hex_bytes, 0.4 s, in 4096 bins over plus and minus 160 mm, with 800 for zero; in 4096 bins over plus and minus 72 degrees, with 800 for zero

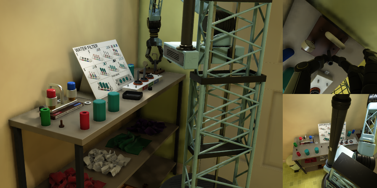R 113 458 2235, 8 100 0, 99 -8 9, 9, tips 0 -17 175, 30 107 170, 0 15 177, -30 107 170. Camera 1400, 1 30 95, 100 -3 0

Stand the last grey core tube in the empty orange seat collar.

5B07865FC800800800FFF8008008008007BD8298008008008007A482D
